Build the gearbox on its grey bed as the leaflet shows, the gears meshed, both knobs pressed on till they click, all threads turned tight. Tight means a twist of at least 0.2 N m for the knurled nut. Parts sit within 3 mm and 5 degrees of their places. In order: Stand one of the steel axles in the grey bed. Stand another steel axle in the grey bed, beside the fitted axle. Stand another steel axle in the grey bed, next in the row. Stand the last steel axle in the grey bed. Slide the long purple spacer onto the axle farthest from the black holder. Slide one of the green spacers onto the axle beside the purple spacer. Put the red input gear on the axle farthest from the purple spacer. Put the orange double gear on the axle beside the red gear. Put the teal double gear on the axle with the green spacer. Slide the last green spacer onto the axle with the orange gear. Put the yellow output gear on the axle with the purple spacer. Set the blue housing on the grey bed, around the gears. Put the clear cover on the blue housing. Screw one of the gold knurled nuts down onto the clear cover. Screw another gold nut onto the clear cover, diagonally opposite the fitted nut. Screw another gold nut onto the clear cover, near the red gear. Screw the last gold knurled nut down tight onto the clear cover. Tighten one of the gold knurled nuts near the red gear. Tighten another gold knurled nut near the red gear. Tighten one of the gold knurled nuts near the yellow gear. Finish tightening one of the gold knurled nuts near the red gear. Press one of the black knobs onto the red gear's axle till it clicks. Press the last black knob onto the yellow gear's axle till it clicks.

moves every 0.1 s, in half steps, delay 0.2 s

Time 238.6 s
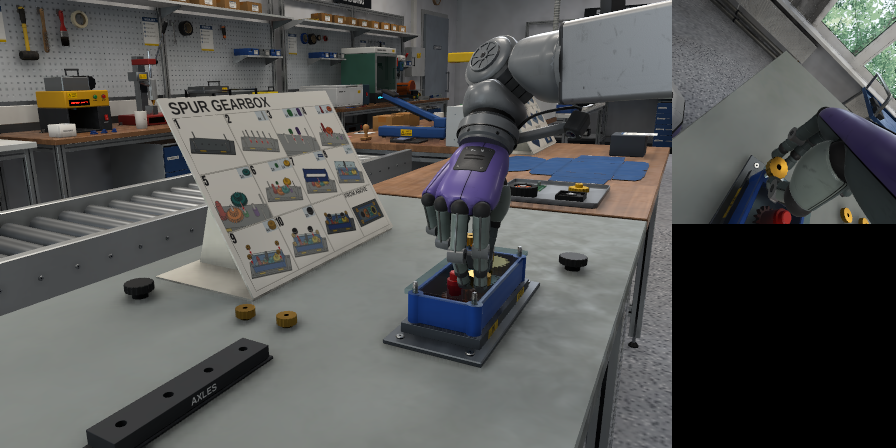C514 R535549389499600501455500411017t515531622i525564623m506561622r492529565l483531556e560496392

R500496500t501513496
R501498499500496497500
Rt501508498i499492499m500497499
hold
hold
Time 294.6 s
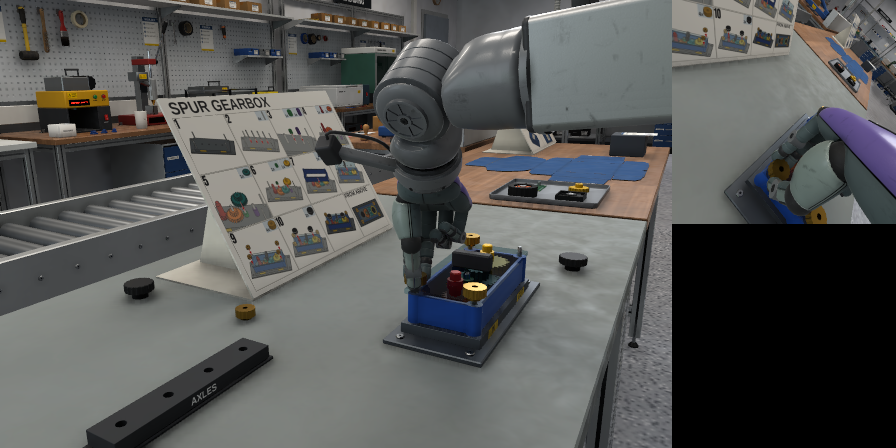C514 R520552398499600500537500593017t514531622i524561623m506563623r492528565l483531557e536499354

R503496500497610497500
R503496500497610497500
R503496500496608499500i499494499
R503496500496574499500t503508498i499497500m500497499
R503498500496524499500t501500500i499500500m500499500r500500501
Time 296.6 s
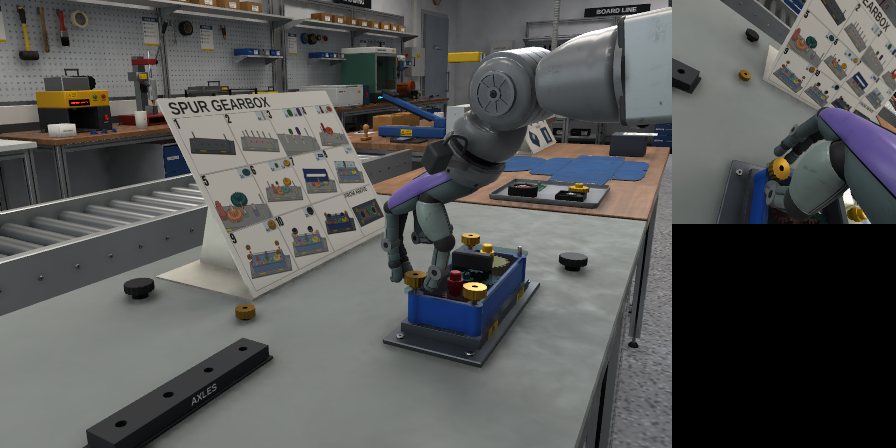C514 R520552398502600500434501575030t515525622i524570623m506570623r491531576l482532566e556499359

R500496503497394503500
R501498501497392503500l500500501
R501498501497392503500
R500496500496392502500
R501496501497394500500
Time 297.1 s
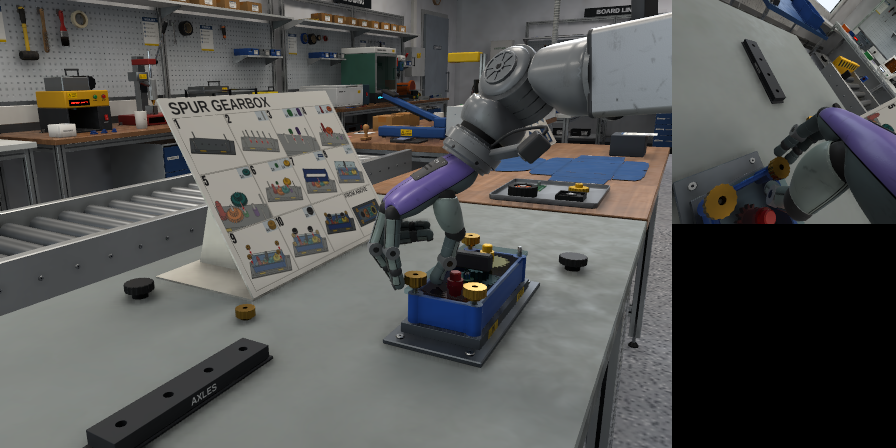C514 R520552398501600502401501486030t515525622i524570623m506570623r492531578l482532570e561499381

R501496501497394500500
R500498500497392500500m501501500
R500498500496392499500t500503500i500496500m501497500
R501496499496392499500t500504500i500495500m500496500
R501496499496420499500t500504500i500495500
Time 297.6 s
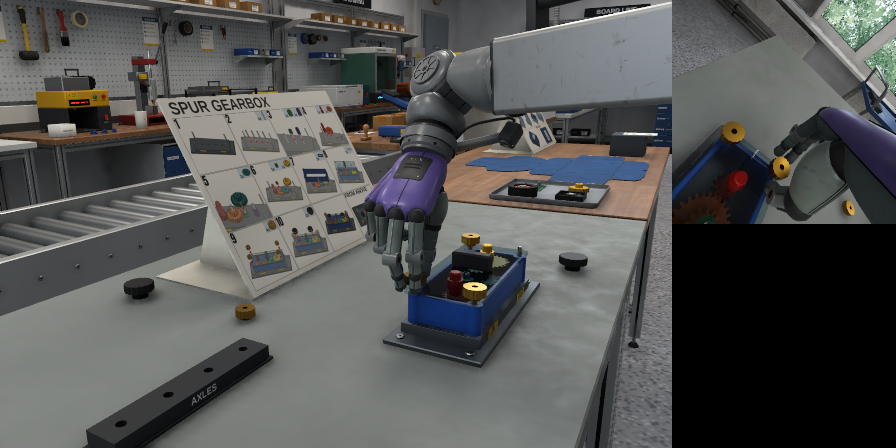C514 R520552398500600502456501410030t515525622i524570623m506570623r492531578l482532570e546499402

R500496500499464499500t500504500i500495499m500496500
R501496499499490499500t500503500i500494499m500496500
R501496499t500504500i500499500m500496500
Rt501503499i499499500m500499500
R503498500500528500500t501510497i499496499m500497498r500499497l501500498
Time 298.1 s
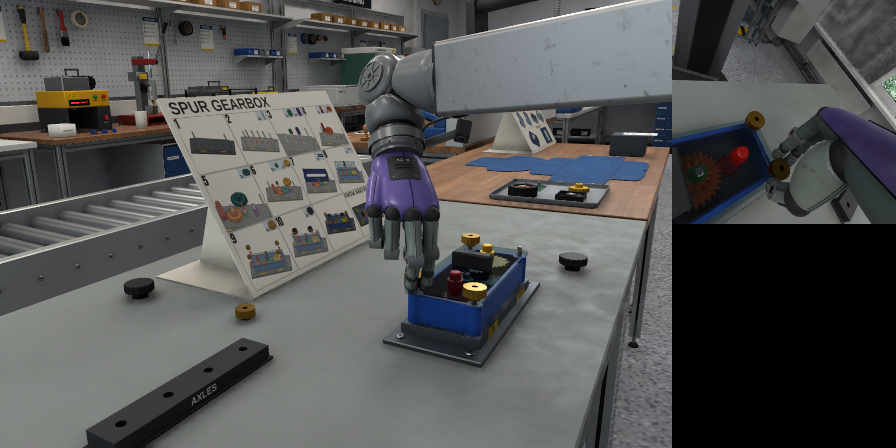C514 R520552398500600500501500400020t515529622i524564623m506565623r492531578l482532570e532499405

R503498500500570500500t501514495i499492498m500494497r500499496l502499496
R503498500501598501500t501511496i499493498m500495497r500499496
R503498500501608501500t502512496m499494498r500499496l502499496
R501496499500608503500t502513495i498492498m499493497r500499496l501499496
R501496499500610503500t502514495r500499496l501499496
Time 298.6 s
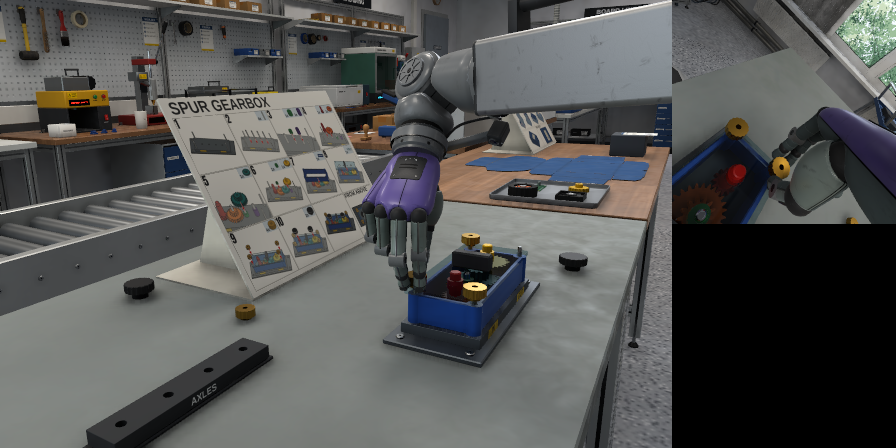C514 R520552398501600501450501413018t515531621i524564623m507565622r492530575l483531566e542499404

R501496499500608503500r500499496l501499496
R501496499501608501500t502515495r500499496l501500497
R501496499501608501500r500499496l501500497
R503496500501608501500r500499496
R503496500503608500500
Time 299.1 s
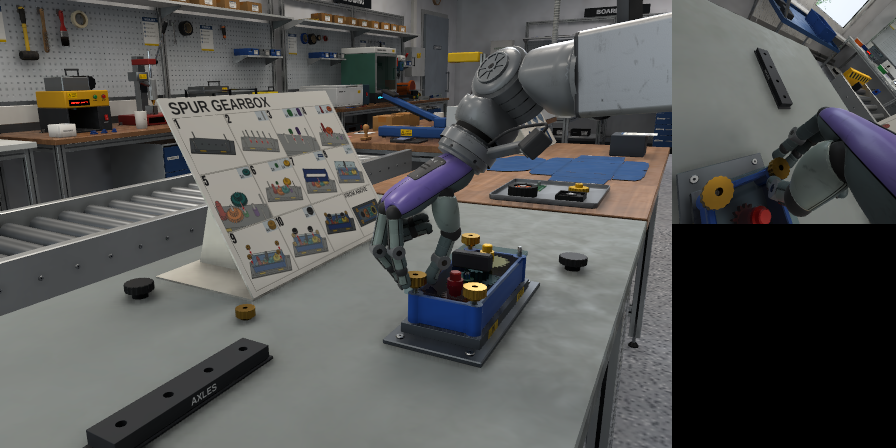C514 R520552398501600499400501495018t515531621i524563623m506564622r492529569l484530560e560499385

R500496500503606500500m500495498r500500496l500501499
R500496500504604501500
R500496500504602498500
R501496501504604498500
R501496501503606500500
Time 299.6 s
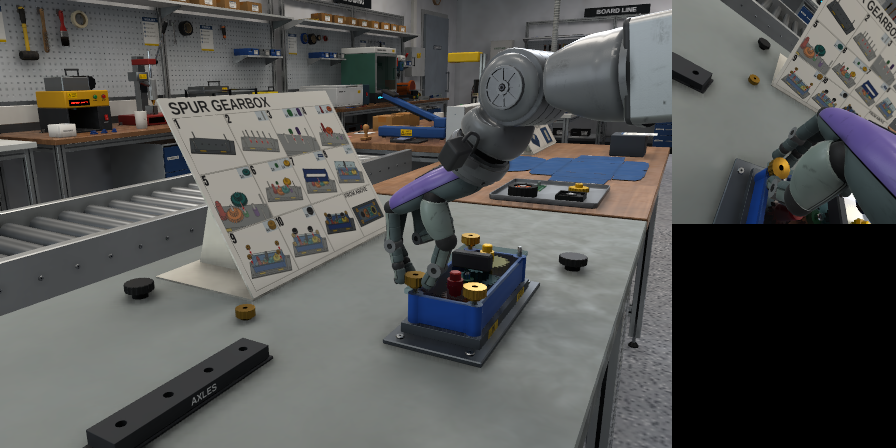C514 R520552398500600498440501580018t515531621i524563623m506564622r492528566l483531557e558499361

R501496501501608499500
R500496503503608497500
R503496503501608496500
R503496503500610497500
R503496503500610497500
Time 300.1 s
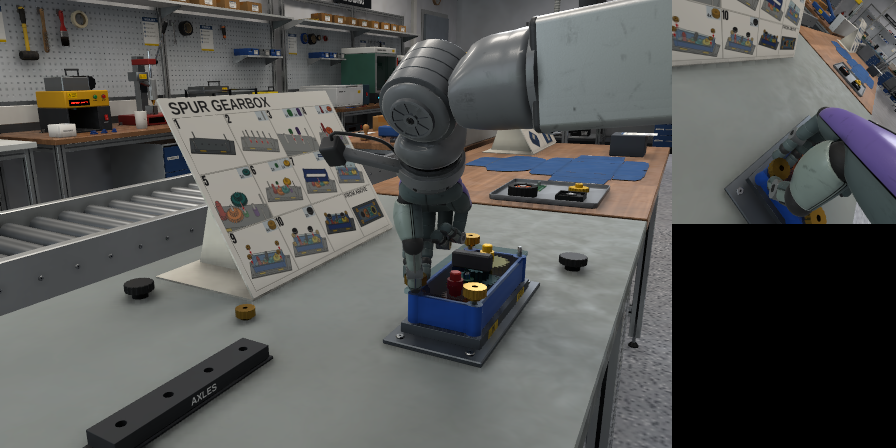C514 R520552398499600500533501594017t514531621i523563623m506564622r492528565l483531557e537499354

R503496503500608497500
R504496501499608499500
R504496501497608497500
R504496501497586497500t502509497i500496499m500497499l500501500
R504496501497534497500t500501500i500499500m500499500r500500499l500501500
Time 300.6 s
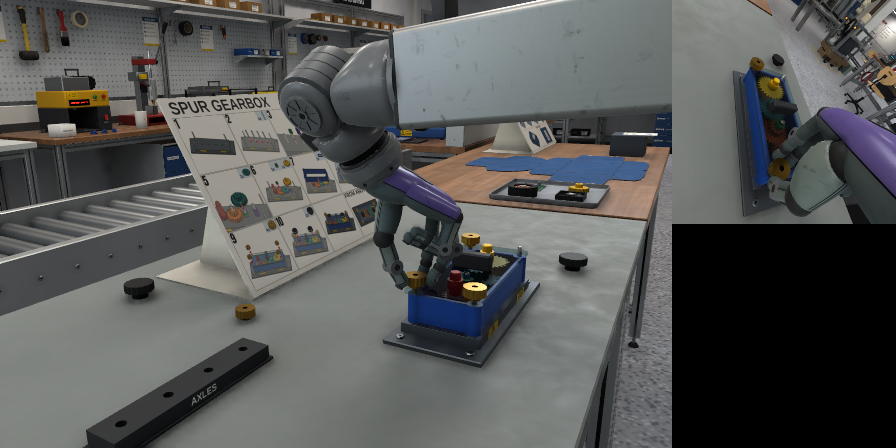C514 R520552398498600501597501523017t514531621i523563622m506564622r492528565l483531557e515499369

R503496500499478499500t500499500i500501500m500501500r500500501l500499500
R503498500500432500500t501499500r500500501l500499500
R503498500500404500500i500501500m500501500
R503498497500396500500t500500499i500502500m500501500r500500499
R504498498500394500500t500498500i500503500m500503500
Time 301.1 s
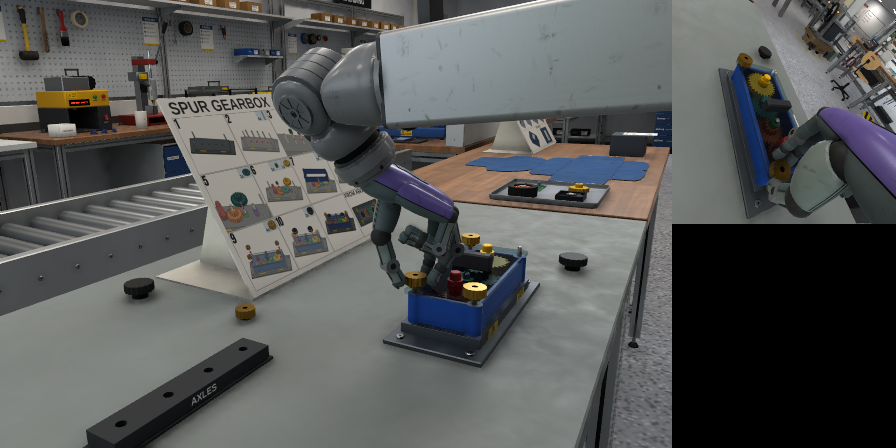C514 R520552398499600500596501529021t514529622i524564623m506565622r492528566l483530557e513499373

R504498498501392499500t500497500m500502500
R504498498503392500500m500501500
R503496497501394501500r500500501l500500502
R503496500500392503500t501499500i500502500m500501500r500500504l500499505
R503498500500392503500r499502509l500501507
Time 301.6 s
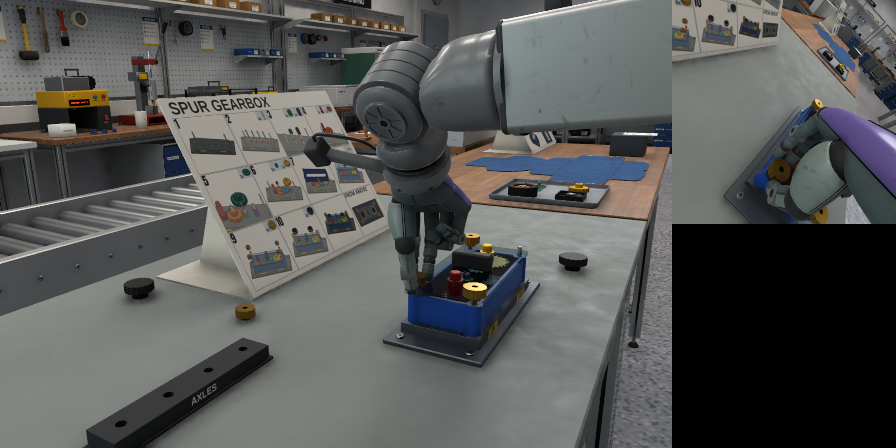C514 R520552398501600499529500596026t514526622i524567623m506568622r492528565l483530557e532499355

R503498500500394503500m500502500l500501506
R503496500500394503500i500501500r499501505l500502508
R504496501500394503500m501501500r500502504l499502507
R504496501500392503500m501500500r500501503l499501506
R503498503499394504500m500500501r500501502l500501502
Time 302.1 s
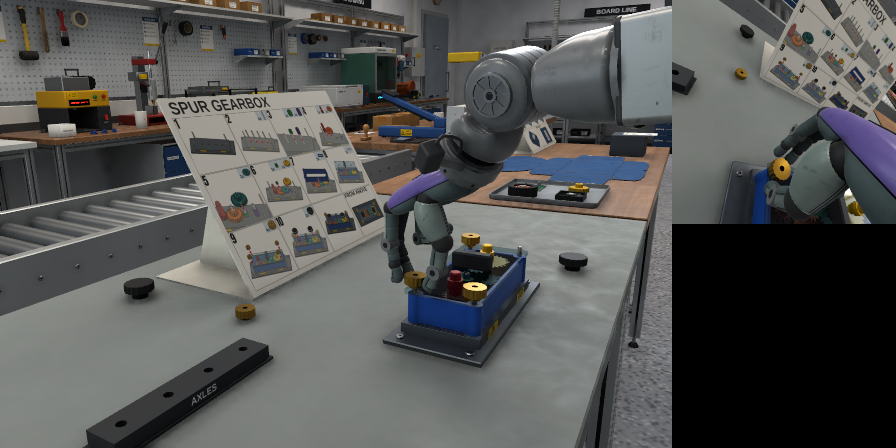C514 R520552397502600499437502577029t514525622i524569623m506569622r491530575l483531566e554499358

R501498501499394504500l500500502
R501496501499392504500
R501496501497392503500
R500496503497392500500
R501498501497394500500
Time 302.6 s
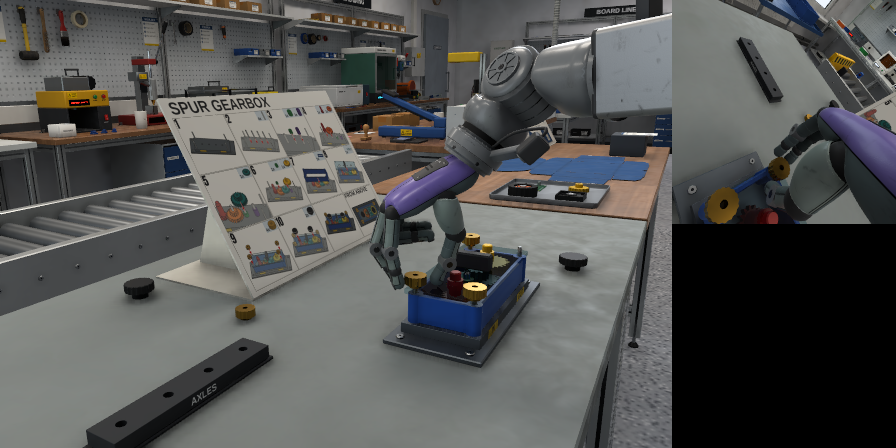C514 R520552398500600501401501490029t514525622i524569623m506570623r491531578l482532570e562499380

R500498500497394500500
R501498501497394500500
R501496501499392499500t501503500m500496499
R501498499499392499500t501505500i500498500m500495499
R501496499497412497500m500495500
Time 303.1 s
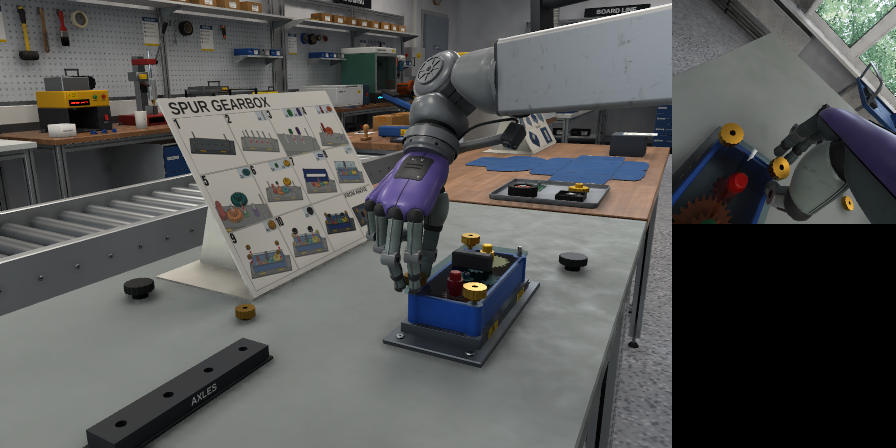C514 R520552398499600501452501412029t515525622i524569623m506570623r491531578l482532570e547499402

R500496500497454497500t500504500i500498500m500496500
Rt500504500i500498500m500499500
Ri500498500m500501500
Rt500499500i500497500
R501498499500520500500
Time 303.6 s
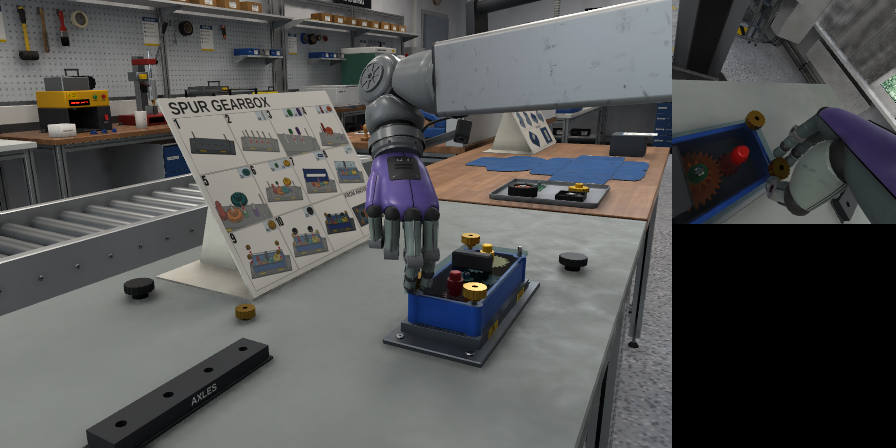C514 R520552398500600500501500400021t515530622i524567623m506565623r491531578l482532570e532499406

R503498497500562500500t500504499i500501500m500498499
R504498498500594500500t501511497i499498499m500495498r500499497l501500498
R504498498501606501500t502517495i499495499m500492498r500499496l502499496
R503498497500610503500t502517494i499493498m500492497r500499496
R503496497500608503500i499494499r500499496l502499496
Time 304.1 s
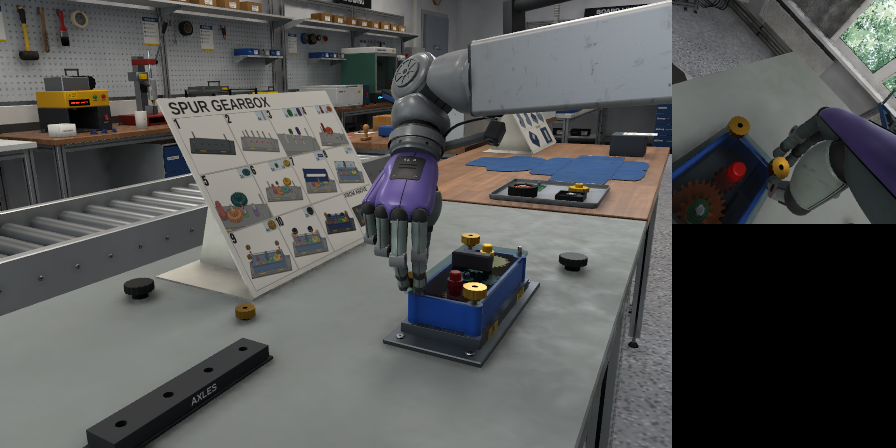C514 R520552398501600500454501411018t514532622i523566622m506564622r492531577l482532569e541499404

R501498499501608501500i499494499r500499496l502499496
R501498499501608501500r500499496
R501496499501608501500t503516494r500499496l501499496
R501496499501608501500m500494498r500499496
R501498499503608503500
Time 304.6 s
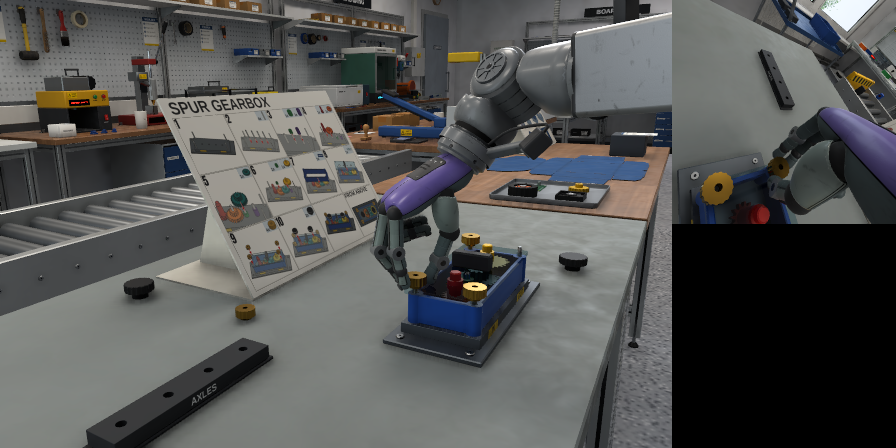C514 R520552398501600499400501491017t514532622i524565623m506563622r492529572l484530563e560499386

R500498500504604501500r500499496l500500498
R499496499503604500500
R499496499503604500500r500500496l500501499
R500498500503604500500
R499498501503606500500r500500497l500501499
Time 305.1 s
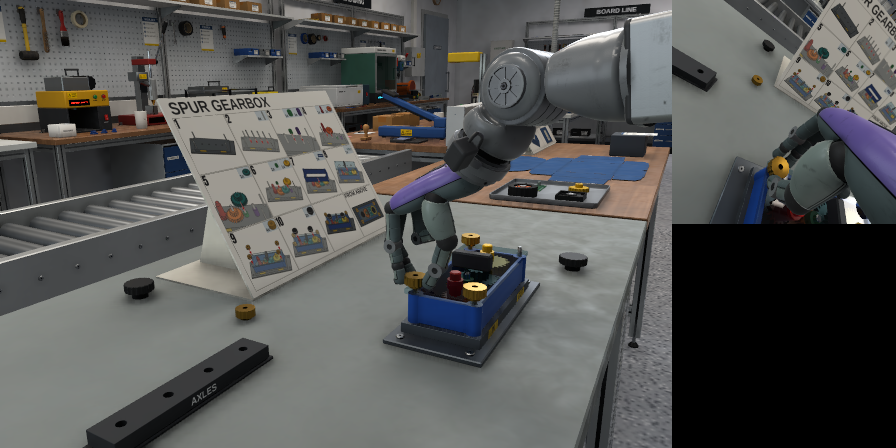C514 R520552398500600498437501578017t515532622i524565623m506563622r492528568l483530559e558499362

R499496501501606499500
R500496503503608497500
R500496503503608497500r500501498
R500496503501608499500
R502496504500610497500
